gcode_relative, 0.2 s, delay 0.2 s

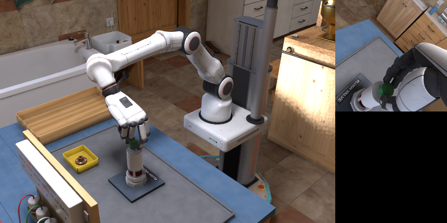R 663 145 204, 4 1 -100, -19 98 0, 27, tips 21 39 177, 34 88 178, 9 87 179, -14 61 79, -31 60 72. Base. Camera 1261 1040 972, -55 -66 -51, -76 65 0

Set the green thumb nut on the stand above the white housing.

G91 G1 X0.2 Y0.2 Z-2.5 A0.0 B0.0 C7.5 S12.1
